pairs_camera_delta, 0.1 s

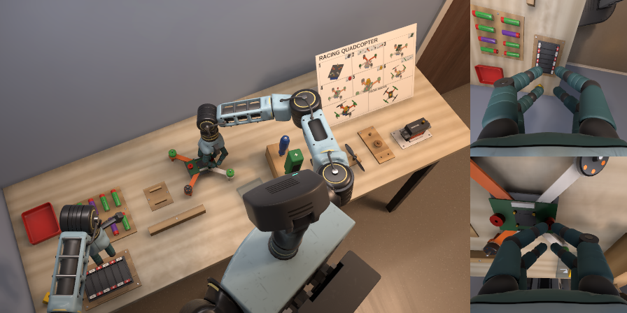R -76 12 1595, 5 60 80, 87 -42 26, 4, tips 19 -8 131, 19 12 131, -19 11 131, -19 -10 131. L -360 248 1227, -3 48 88, 59 72 -37, 16, tips 19 16 131, 19 -16 131, -19 -16 131, -19 16 131. Base. Camera 1477, 3 -48 -88

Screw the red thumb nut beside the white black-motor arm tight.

R: position x=-10 y=+6 z=+5 rotation rx=-1.9 ry=+16.0 rz=+28.8 grip=+4 thumb thumb_x=+1 thumb_y=-5 thumb_z=+2 index index_x=+0 index_y=-1 index_z=+0 middle middle_x=+0 middle_y=+0 middle_z=+0 ring ring_x=+0 ring_y=+0 ring_z=+0 | L: position x=-1 y=-1 z=+1 rotation rx=+0.0 ry=+0.1 rz=+0.0 grip=+1 thumb thumb_x=+0 thumb_y=+0 thumb_z=+0 index index_x=+0 index_y=+0 index_z=+0 middle middle_x=+0 middle_y=+0 middle_z=+0 ring ring_x=+0 ring_y=+0 ring_z=+0 | base forward=+0 left=+0 turn_left=+0.0
